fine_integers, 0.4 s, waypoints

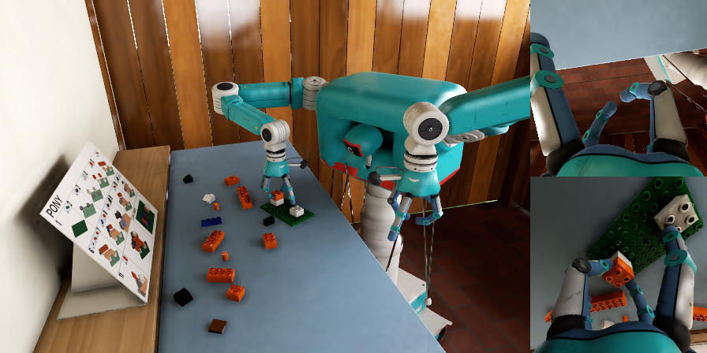R 337 -175 49, 1 -1 -100, 100 -1 1, 26, tips 0 -19 122, 75 0 122, 0 20 122, -76 0 122. L 399 339 202, 1 0 -100, 15 -99 0, 12, tips 0 13 111, 96 0 109, 0 -13 111, -95 0 110. Base. Camera 1056 695 651, -55 -71 -43, -77 63 -5
33742,-17491,4916,22185,22052,13,2578,0,-1877,12190,7491,0,12184,0,2042,12174,-7646,0,12164,39888,33875,20159,-31317,-2351,-96,1192,0,1256,11107,9584,0,10873,0,-1276,11132,-9495,0,10973,0,0,0

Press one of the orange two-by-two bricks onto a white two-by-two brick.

33825,-17488,4884,22188,22051,10,3963,0,-2702,12216,8091,0,11884,0,2813,12197,-8246,0,11864,39967,33865,20162,-31316,-2352,-92,1165,0,1254,11106,9659,0,10897,0,-1265,11140,-9689,0,10780,1,-1,5
